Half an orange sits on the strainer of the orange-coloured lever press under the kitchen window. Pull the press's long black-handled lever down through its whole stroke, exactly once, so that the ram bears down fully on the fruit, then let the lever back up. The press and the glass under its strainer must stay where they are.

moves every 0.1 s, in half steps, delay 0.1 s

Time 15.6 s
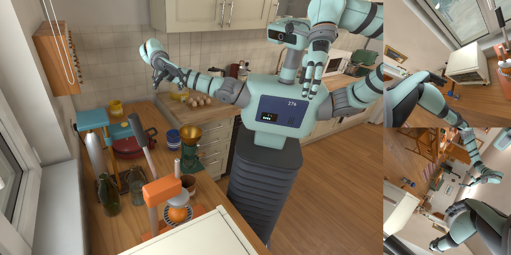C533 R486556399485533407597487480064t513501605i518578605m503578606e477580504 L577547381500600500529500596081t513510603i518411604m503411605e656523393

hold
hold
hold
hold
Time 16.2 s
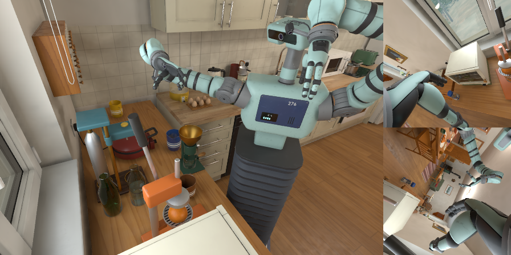C533 R486556399485533407597487480064t513501605i518578605m503578606e477580504 L577547381500600500529500596081t513510603i518411604m503411605e656523393

done
